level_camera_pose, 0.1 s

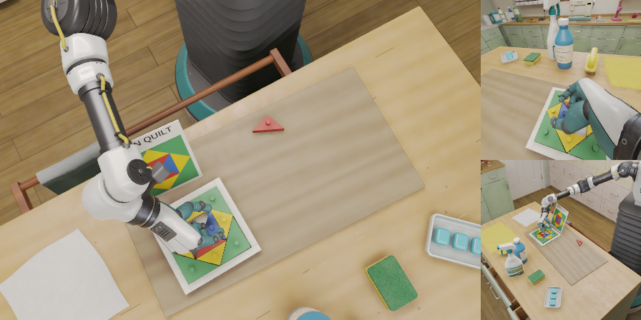R -57 896 107, 55 78 30, 48 0 -88, 23, tips 15 21 124, 15 73 126, 6 44 74, -10 40 66, -21 39 59. Base. Camera 1850, 0 97 25, 100 0 0
R486724277555578530548500412023t500500500i500500500m500500500r500500500l500500500 B500500500

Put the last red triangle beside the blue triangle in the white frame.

R492722288550578539562500421023l500500499
